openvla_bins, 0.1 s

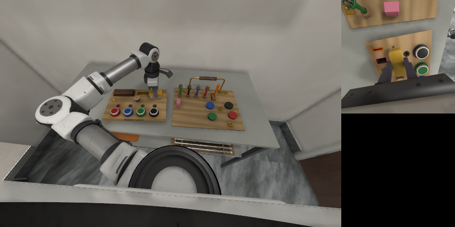R -87 -123 652, 0 56 83, 4 83 -56, 31. Base. Head 4 56. Camera 598, 0 -56 -83

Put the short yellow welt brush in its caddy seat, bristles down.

113 118 134 128 131 130 61 128 128 128 128 128
